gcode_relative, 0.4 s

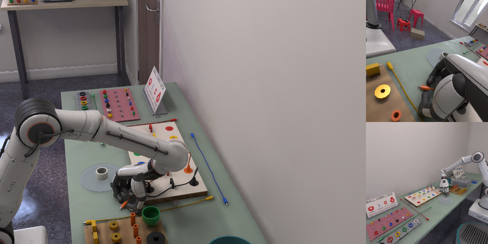R 449 145 -2, -22 -12 -97, -51 86 0, 11, tips 24 43 154, 25 90 156, 9 62 105, -14 57 94, -30 55 85. Base. Camera 309 -915 1002, 25 81 -53, 96 -27 4

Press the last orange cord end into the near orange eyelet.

G91 G1 X-0.2 Y0.3 Z-0.3 A0.0 B0.0 C0.0 S4.1
M100 (thumb) 0.1 5.0 0.0
M100 (index) 0.6 -5.6 0.2
M100 (little) -0.6 1.2 -0.1
